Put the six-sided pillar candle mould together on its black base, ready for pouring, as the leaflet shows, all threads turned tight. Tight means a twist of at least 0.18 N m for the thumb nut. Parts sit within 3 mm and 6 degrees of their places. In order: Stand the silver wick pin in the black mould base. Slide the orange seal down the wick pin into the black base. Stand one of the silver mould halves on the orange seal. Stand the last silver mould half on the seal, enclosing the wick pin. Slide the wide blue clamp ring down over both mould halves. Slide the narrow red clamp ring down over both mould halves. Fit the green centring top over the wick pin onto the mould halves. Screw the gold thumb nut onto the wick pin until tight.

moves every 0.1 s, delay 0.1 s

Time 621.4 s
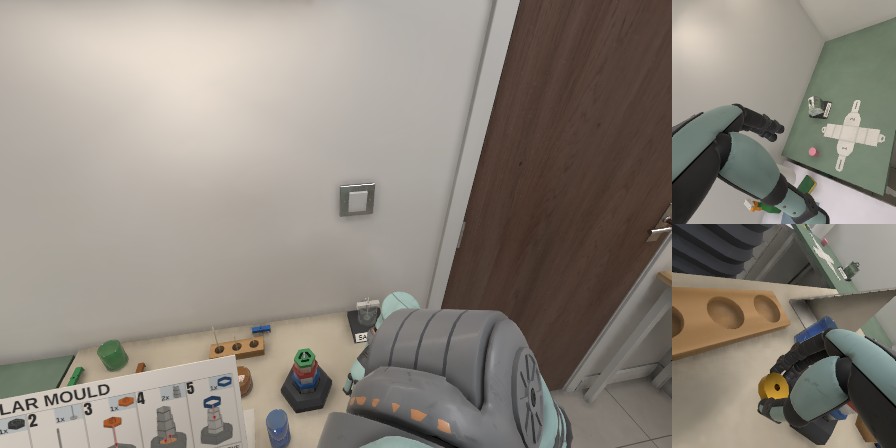C533 R512671350501600500416501445023t513520605i520556606m505556605e565611305 L377547151500600500592500460081t513510603i518411604m503410605e443547104 E433533

R467468513499486500500m500494498
R460474516499483501500
R457477517500482501500e471493544
R456478517500482500500e465492542
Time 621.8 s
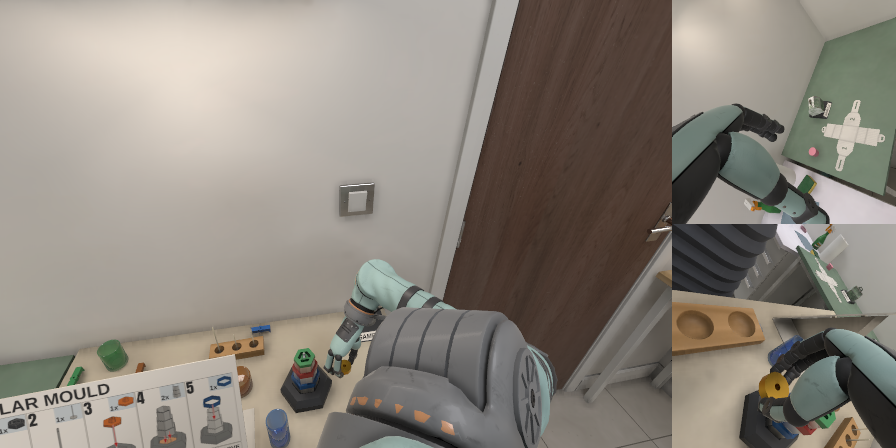C533 R495656356500600500433500426022t513521604i520556605m505556605e557607323 L377547151500600500592500460081t513510603i518411604m503410605e443547103 E433533

R458480516500483500500e463490539
R467488512500486500500e467493528
R477498508500490500500
R489507504500495501500
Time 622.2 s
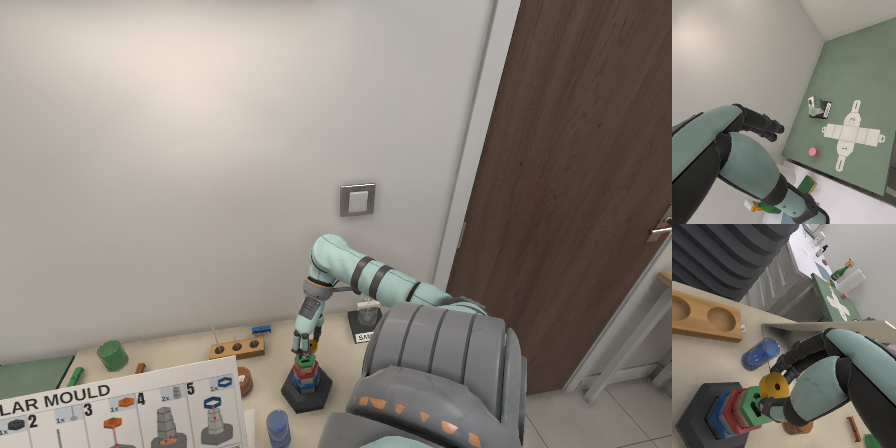C533 R481652362501600500450500413022t513521604i520556605m505556605e543604336 L377547151500600500592500460081t513510603i518411604m503410605e443547103 E433533

R497513501
R501509499
hold
hold
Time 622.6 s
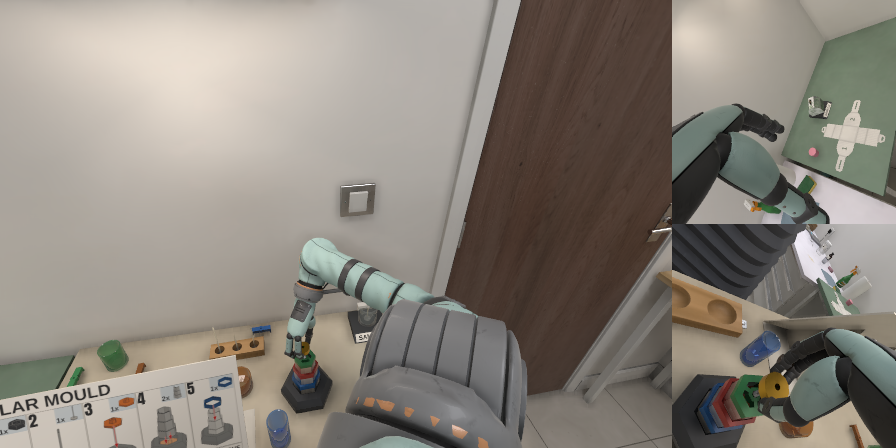C533 R480656362500600500451500413022t513521604i520556605m505556605e541606336 L377547151500600500592500460081t513510603i518411604m503410605e443547103 E433533

hold
R500500500
R501501500
R501503500
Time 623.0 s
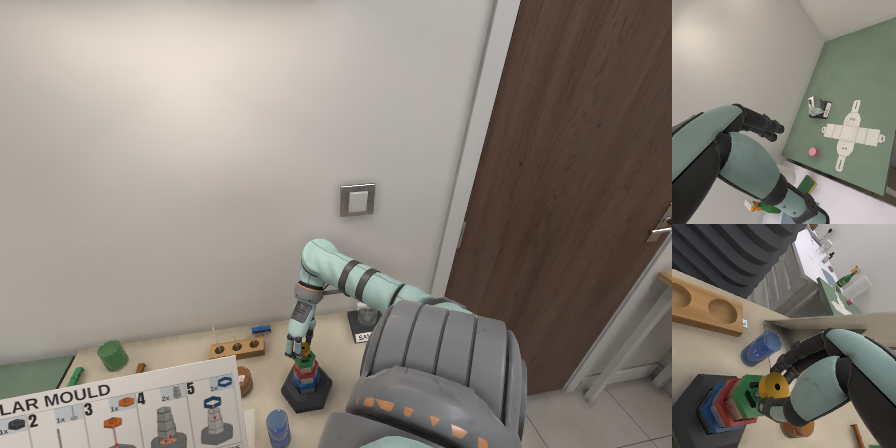C533 R480657362500600500451500413022t513521604i520556605m505556605e541606335 L377547151500600500592500460081t513510603i518411604m503410605e443547103 E433533

R501505500
R501506500
R500506500
R500503500
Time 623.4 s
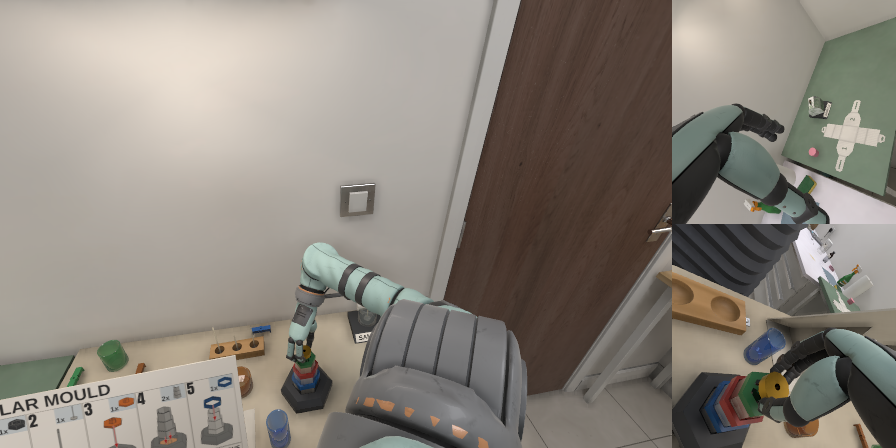C533 R480660362500600500451500413022t513521604i520556605m505556605e540608335 L377547151500600500592500460081t513510603i518411604m503410605e443547103 E433533

hold
hold
R500499500500523500500
R500499500500546500500e525516469
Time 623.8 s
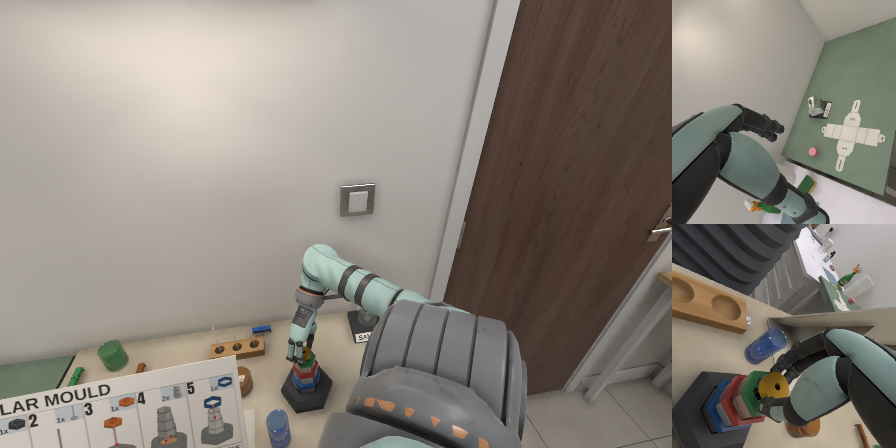C533 R481660362500600500439500421022t513521604i520556605m505556605e543609332 L377547151500600500592500460081t513510603i518411604m503410605e443547103 E433533

R501499500501554500500
R501499500501555500500e522519456
R500499500500556500500
R500499500500555500500e506521451
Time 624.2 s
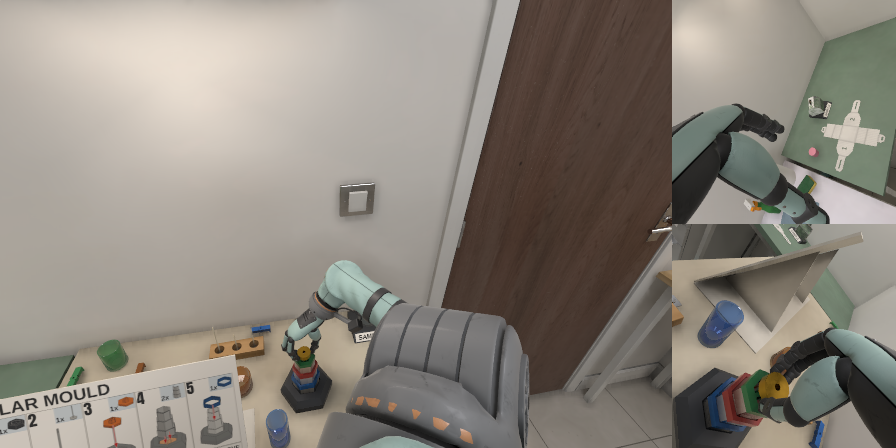C533 R480660362501600499400501502022t512521604i520556605m505556605e551617315 L377547151500600500592500460081t513510603i518411604m503410605e442547103 E433533

R500499500501555501500
R500499500501555501500e481525447
R500499500501556500500e476520456
R500499500500556499500e480513471
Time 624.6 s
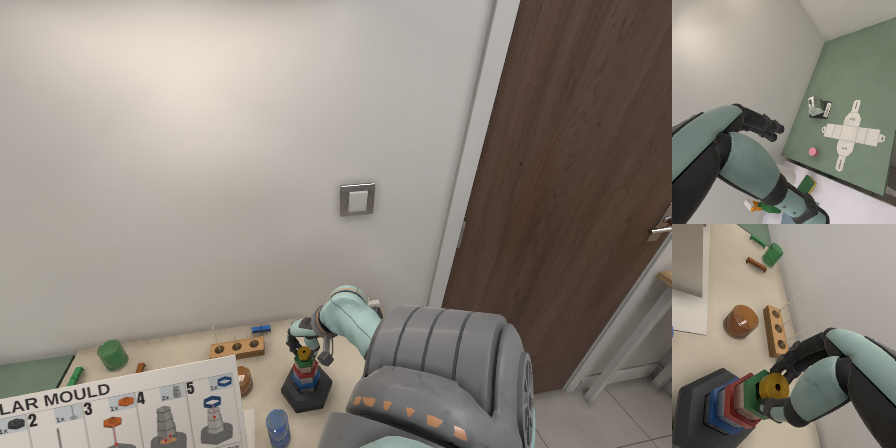C533 R481660363500600500427501568022t512521604i520556605m505556605e545626294 L377547151500600500592500460081t513510603i518411604m503410605e443547103 E433533

R500499500500555500500e479509484
R499499500501552500500t502510498i499494499m500495498e476509492
R499499501501533500500t501504499i500498499m500498499e485505499
Rt500499500i500501500m500501500e497500504
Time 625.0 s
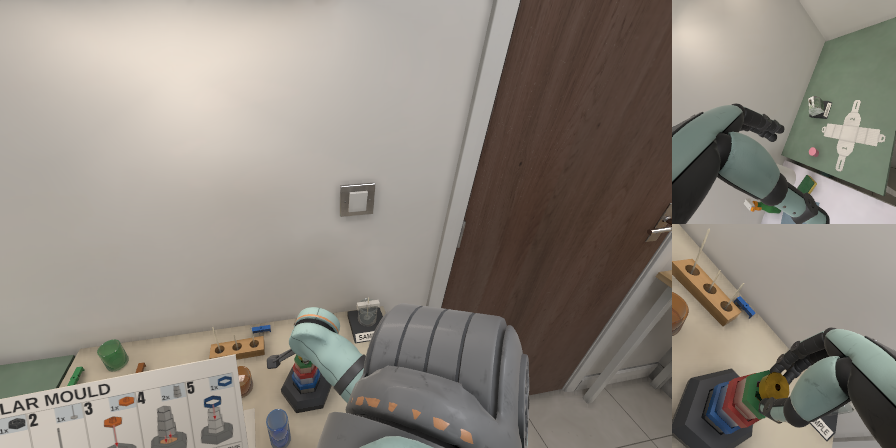C533 R481660363500600500487500599023t512520604i521556605m505556605e538629290 L377547151500600500592500460081t513510603i518411604m503410605e443547104 E433533

R500499501500502499500t500499500i500501500m500501500
Rt500498500i500502500m500502500
R500499500t500498500i500503500m500502500
Rt501497500i500504500m500503500
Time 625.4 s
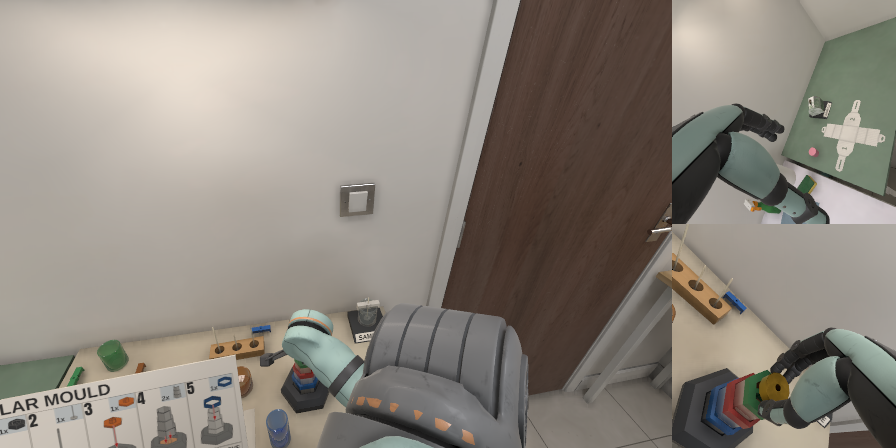C533 R480660363501600500488500599028t512518604i521558605m505558605e537629291 L377547151500600500592500460081t513510603i518411604m503410605e443547103 E433533

Rt500498500i500503500
Rm500502500
Rt501500500
R501499501500496500500i499501500m500501500
R500499501500477500500
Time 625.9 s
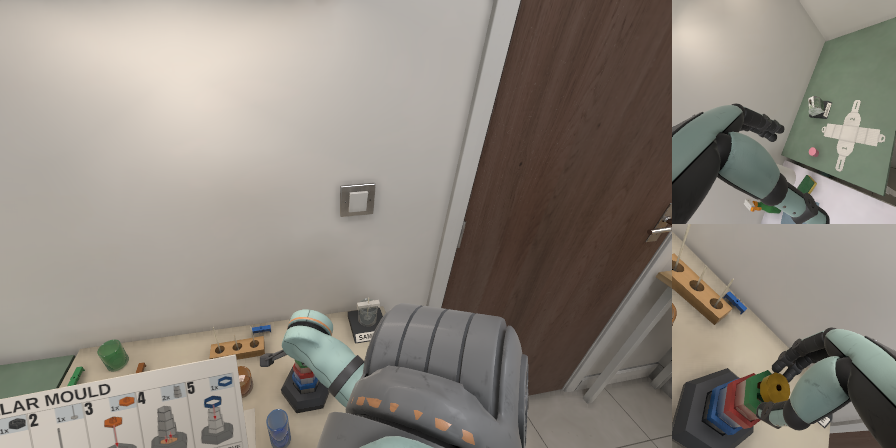C533 R481660362501600500487500599032t512516604i521561605m505561605e538629291 L377547151500600500592500460081t513510603i518411604m503410605e443547104 E433533

R500499501500456500500e557470539
R502500501499447501500
R502500501499445501500
R501499501499444501500t500501500e532442560
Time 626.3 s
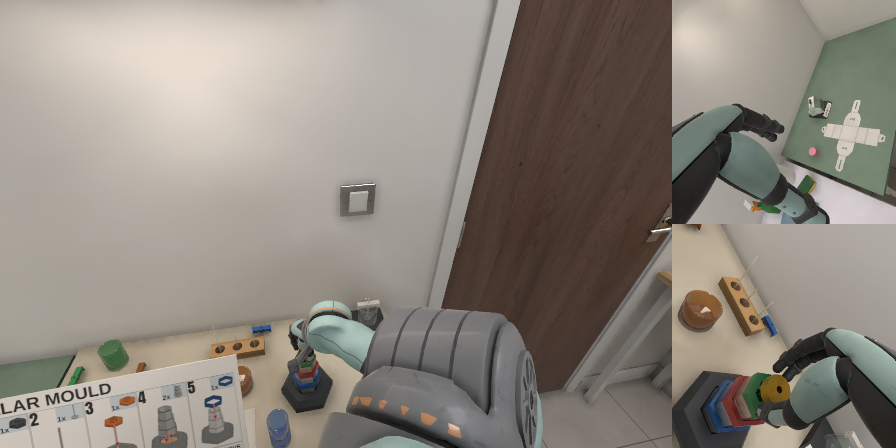C533 R480660362501600501423500564033t513516604i520562605m505561605e561612311 L377547151500600500592500460081t513510603i518411604m503410605e442547104 E433533

R501499500499444500500e514444558
R500499501499446500500e496457550
R499498502499446500500
R499497502499445501500e473492530
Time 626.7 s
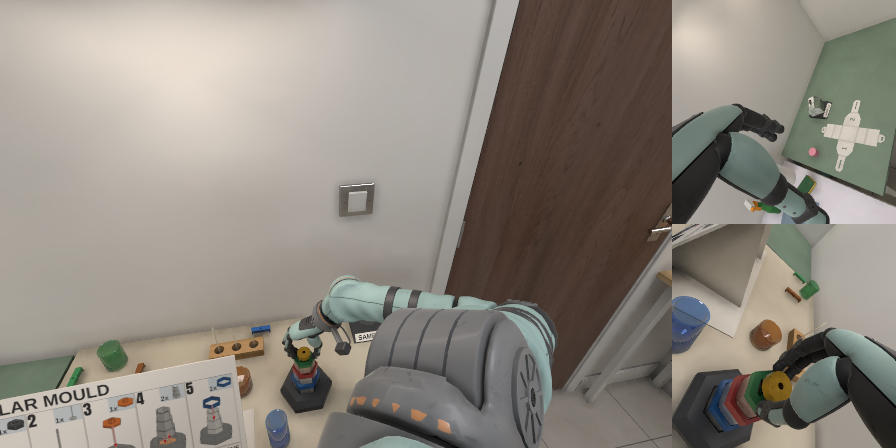C533 R481660362502600501400502496032t513517604i520562605m505561605e561594332 L377547151500600500592500460081t513510603i518411604m503410605e442547103 E433533

R499497501499444501500t500503500i500497500m500497500
R499498500499444500500t500505500i500495500m500495500
R500498501499448500500i500495500m500495500
R500497501499468500500t500499500i500495500m500495500
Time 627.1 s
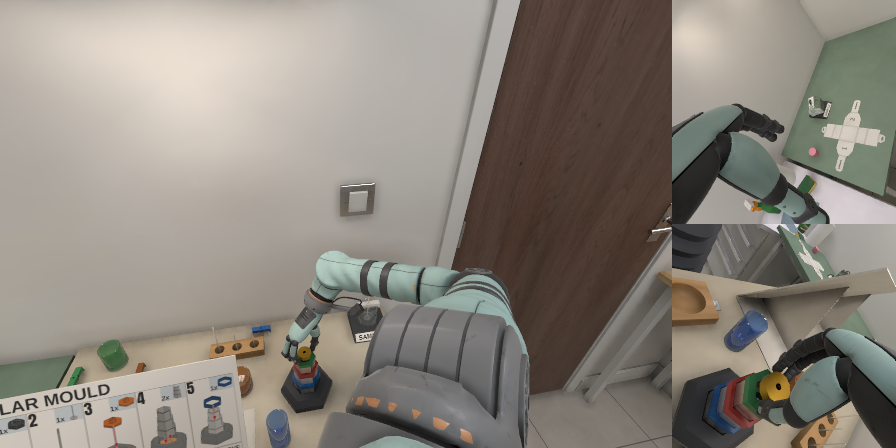C533 R481660362500600501435501424026t513519604i520559605m505558605e547594343 L377547151500600500592500460081t513510603i518411604m503410605e443547103 E433533

Rt499501500i500499500m500499500
R500498500500498500500t500506499i500496499m500498499
R501498500500499500500t500513497i499495498m500496498
Rt501515496i499493498m500494497
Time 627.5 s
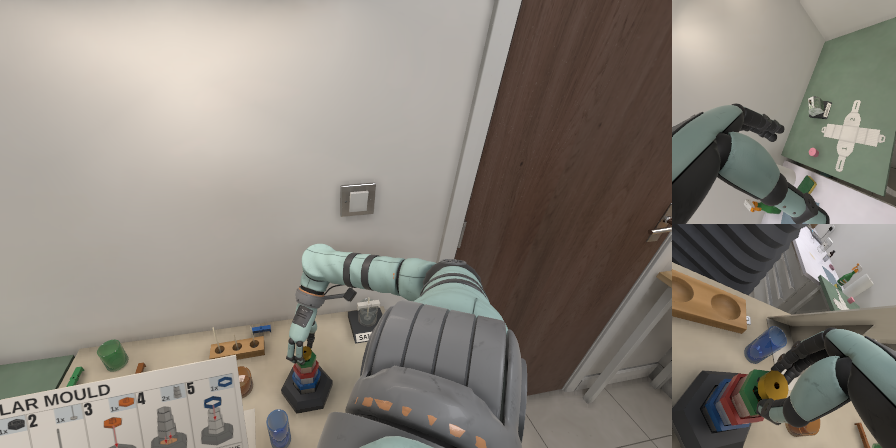C533 R481660362500600500451500413025t513520605i520558606m505557605e544593344 L377547151500600500592500460081t513510603i518411604m503410605e443547103 E433533

hold
R500498500500504500500i499492498m500494498
R500498499500523500500t501509498i499494499m500496499
R500498499500544500500
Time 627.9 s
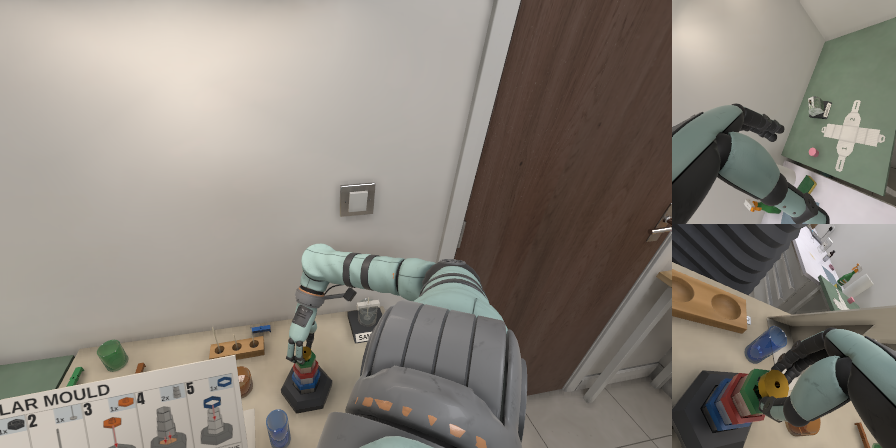C533 R481660362500600500439500421023t512522604i520558605m505557605e548593342 L377547151500600500592500460081t513510603i518411604m503410605e443547103 E433533

R501498499501554500500t502510498i499493499m500495499e538502475
R501499499501555500500t502512497m500494498
R501499499501555500500t503514497i499492498m500493498
R500499499500555500500e524506474
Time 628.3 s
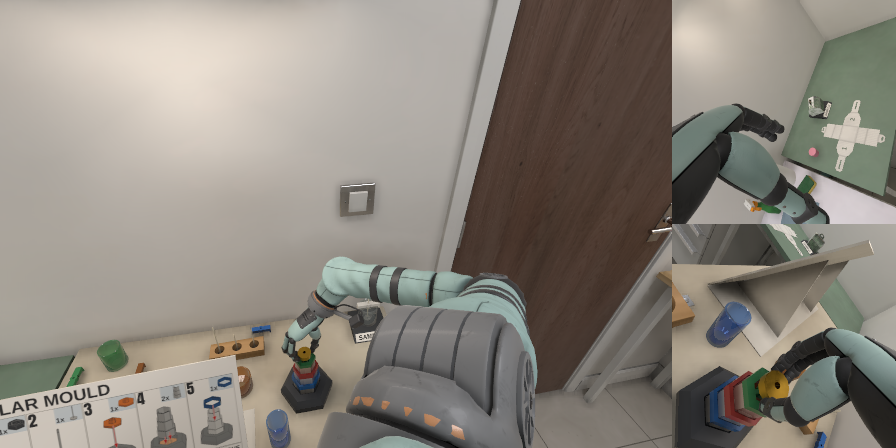C533 R480660363502600500402502481023t512521604i520557606m505556605e562592333 L377547151500600500592500460081t513510603i518411604m503410605e442547103 E433533

R498499499500555501500
R498499500501555501500e501548448
R499498500502556501500
R500498500502557501500
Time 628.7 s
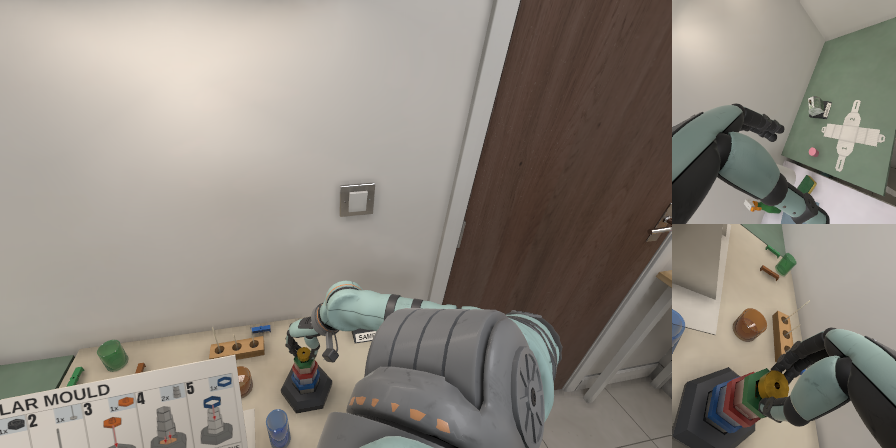C533 R480660362501600499419501559023t512521605i520557605m506556605e562610313 L377547151500600500592500460081t513510603i518411604m503410605e443547103 E433533

R499499501501556500500
R499499500501552500500t502511497i499495498m500496498
R499498499501533499500t501504499i500498499m500499499
Rt500499500i500501500m500501500
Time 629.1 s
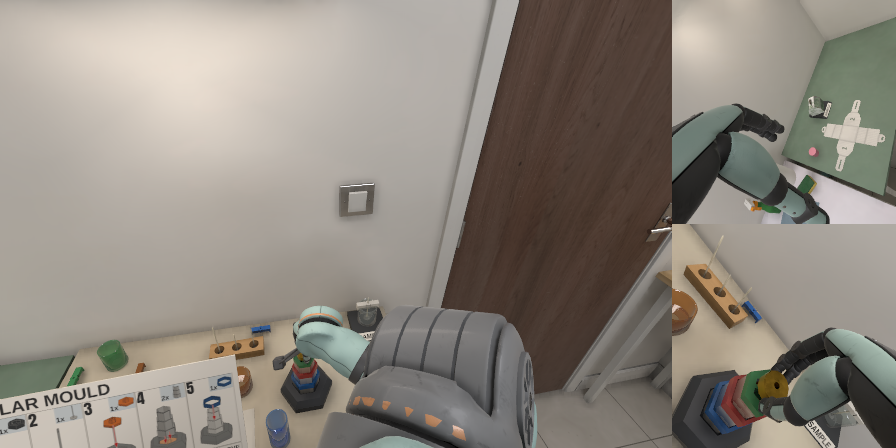C533 R481660363500600500486500599024t512521604i520557605m506557605e543627295 L377547151500600500592500460081t513510603i518411604m503410605e443547104 E433533

R499499501t500499500i500501500m500501500
Rt500498500i500502500m500502500
Rt500498500i500503500m500502500
Rt501496500i500503500m500504500
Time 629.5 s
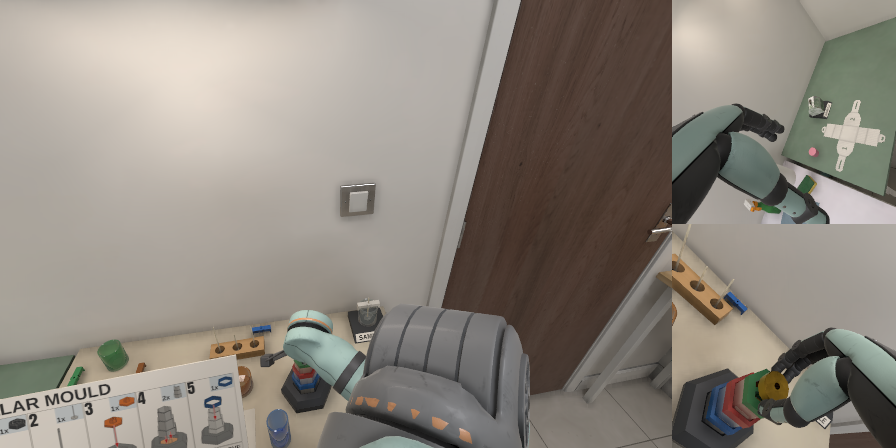C533 R480660362500600500488500599028t512518605i520559605m506558605e541628294 L377547151500600500592500460081t513510603i518411604m503410605e443547103 E433533

R500499500500501500500m500503500
Rt501499500
R500499501500500500500
R500499501500496500500t500501500
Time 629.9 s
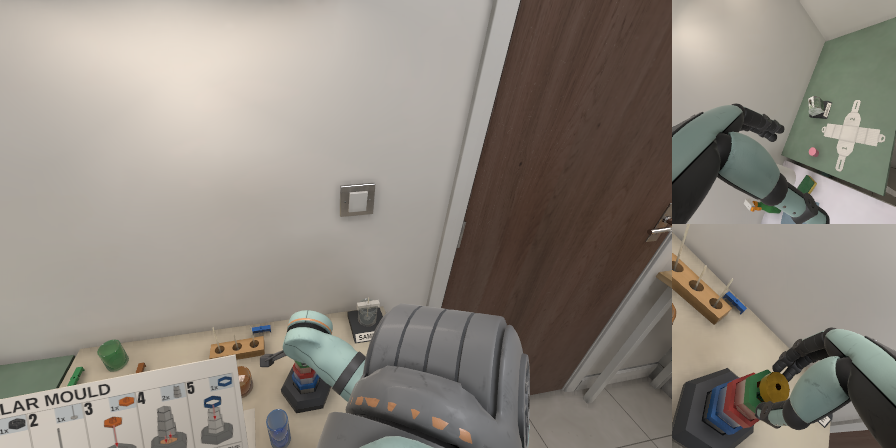C533 R481660362500600500489500599033t513516605i520562605m506562605e541628294 L377547151500600500592500460081t513510603i518411604m503410605e443547104 E433533

R500499501500477500500
R501500501500456500500
R502500501499446500500
R501499501499444501500
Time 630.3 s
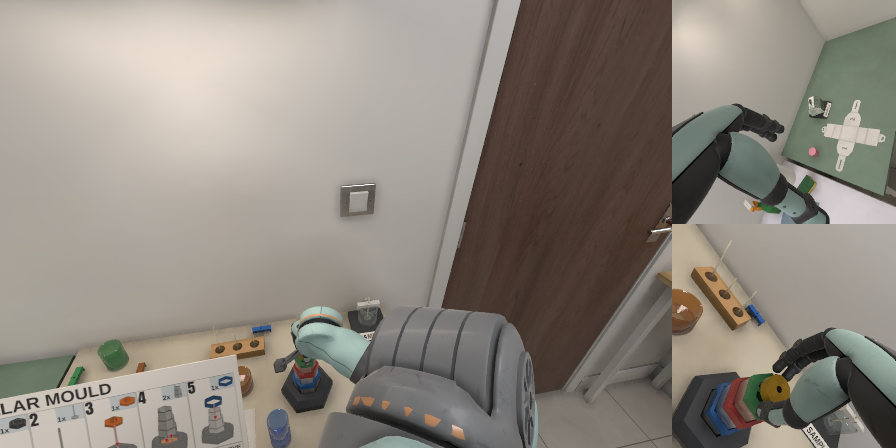C533 R480660363501600501438500578032t513516605i520562605m506562605e559615308 L377547151500600500592500460081t513510603i518411604m503410605e443547104 E433533

R501499500498444501500e527436562
R500499500498445500500
R500499502499446500500e491451551
R500498503499446500500
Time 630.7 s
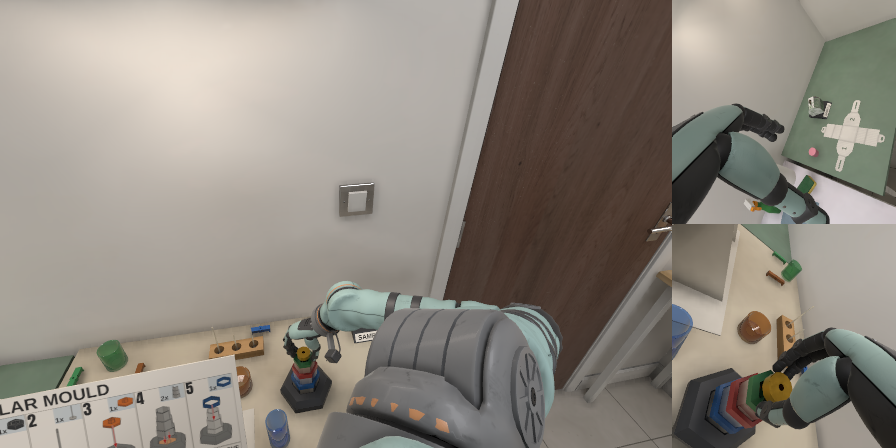C533 R480660362502600500401502516032t513517605i520562605m506562605e563590333 L377547151500600500592500460081t513510603i518411604m503410605e442547103 E433533

R499497502499445501500
R499497501499445502500t500503500i500497500m500497500
R499497500499444501500t500506500i500495500m500495500
R499498500499448500500i500495500m500495500
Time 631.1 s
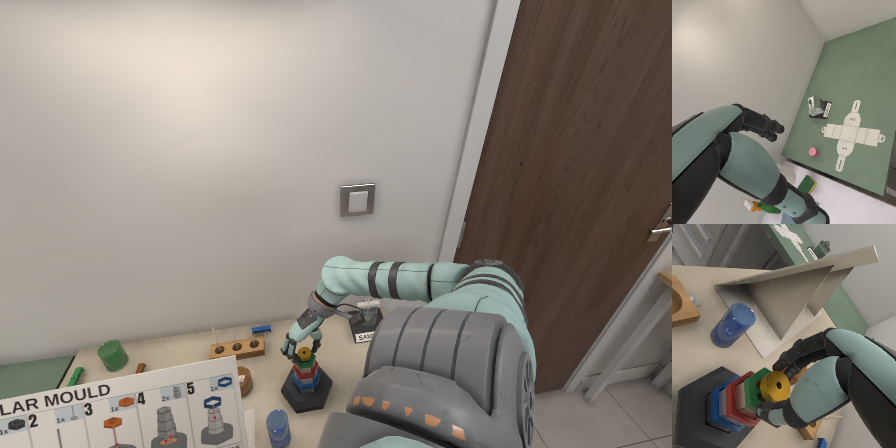C533 R481660362500600500428500430028t513519605i520559605m506559605e550590342 L377547151500600500592500460081t513510603i518411604m503410605e443547103 E433533

R499498501499468500500t500505500i500495500m500495500
R500498501500488500500t500502500i500499500m500499500
Rt500507498i499496499m500497498
R501498499t500513496i499494498m499495497
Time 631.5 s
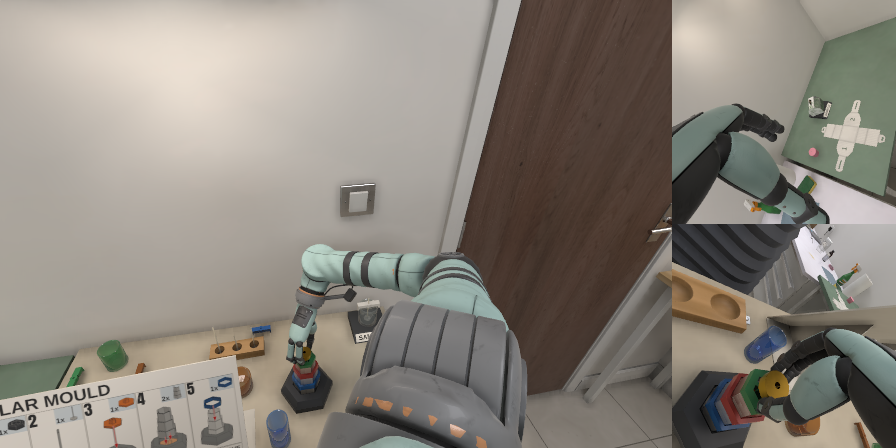C533 R481660362500600500451500413025t514520605i521558606m506558606e545591345 L377547151500600500592500460081t513510603i518411604m503410605e443547103 E433533

Rt500514496i499493498m499493497
Rt500514496i499492498
R500498500500504500500m500493498
R500498500500523500500
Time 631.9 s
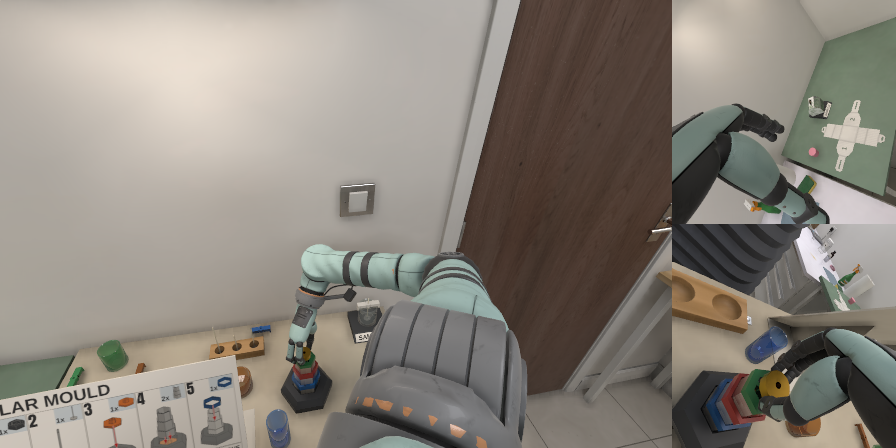C533 R481660362500600500450500413023t513522604i520557605m505557605e545591345 L377547151500600500592500460081t513510603i518411604m503410605e443547103 E433533

R500498499500544499500
R501498499500553500500e538498479
R501499500501555500500
R501499501501555500500
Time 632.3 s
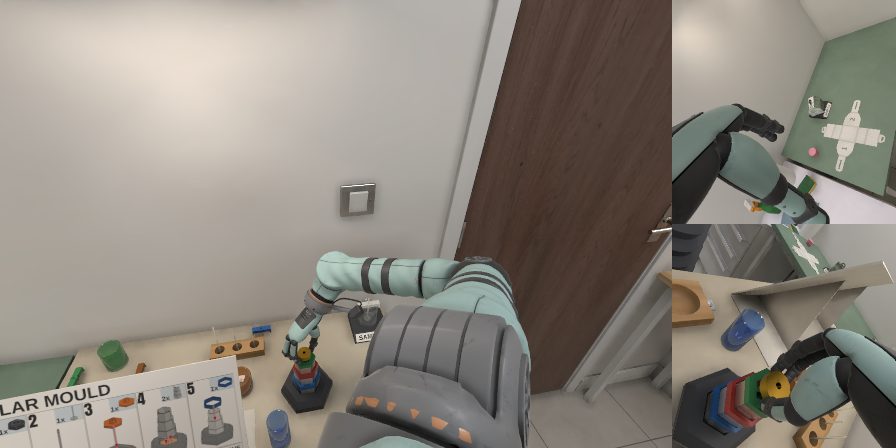C533 R481660362502600500408501461022t512522604i520557605m505557605e559589338 L377547151500600500592500460081t513510603i518411604m503410605e443547103 E433533

R500499499501553501500e524501479
R498499498500552501500e518532461
R498499500500554501500
R499498501502556500500
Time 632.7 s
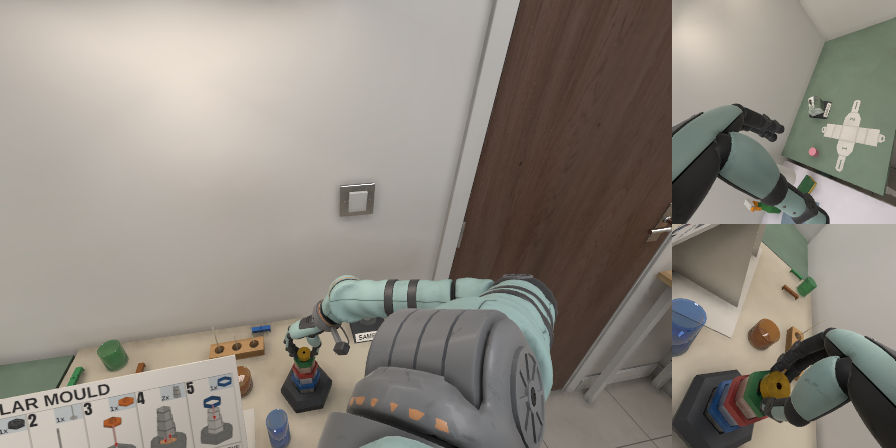C533 R480660362501600498413501548022t511522604i520557605m505557605e566599323 L377547151500600500592500460081t513510603i518411604m503410605e443547103 E433533

R500498501502556500500e471565439
R499498501502556500500
R499498500501554499500t503511498i499494499m500495499
R499498500501535499500t501504499i499498499m500498499
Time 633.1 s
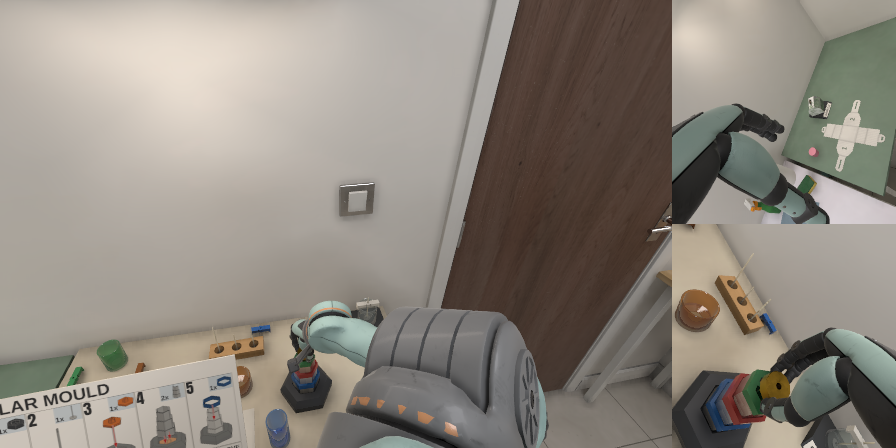C533 R480660363500600500468500595022t511522604i520557605m505557605e548624299 L377547151500600500592500460081t513510603i518411604m503410605e442547104 E433533

R499499500501513499500t500499500i500501500m500501500
Rt500499500
Rt500499500i500502500m500502500
Rt500498500i500503500m500502500
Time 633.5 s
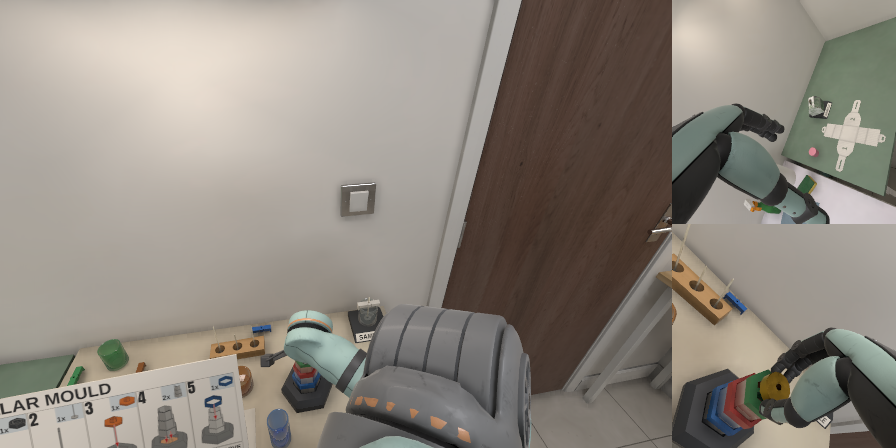C533 R481660362500600500488500599026t511519604i520558605m505559605e544627296 L377547151500600500592500460081t513510603i518411604m503410605e443547103 E433533

Rt500498500i500503500m500503500
hold
Rt501499500
Ri500501500
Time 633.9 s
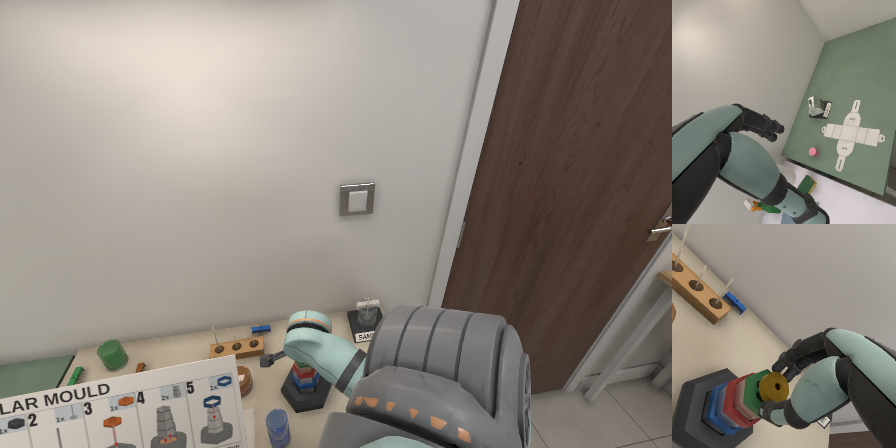C533 R481660363501600500488500599031t511518604i520561605m505561605e543627297 L377547151500600500592500460081t513510603i518411604m503410605e443547104 E433533

R500499501499498500500
R500499501499479500500
R501499501500457500500t501499500e551463538
R501499501500447501500
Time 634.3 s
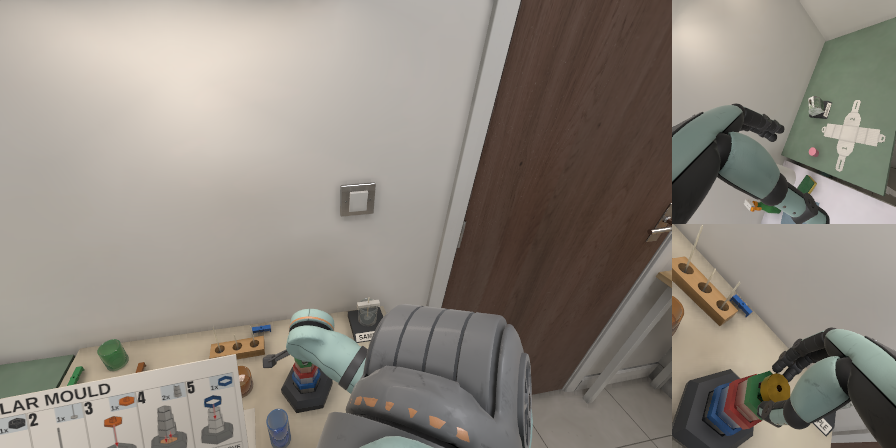C533 R480660363501600500466500594031t512518604i520562605m505561605e555619305 L377547151500600500592500460081t513510603i518411604m503410605e443547104 E433533

R501500500499445501500
R501500500498444500500
R500499500498445500500e505427566
R500498502499448501500e488443553
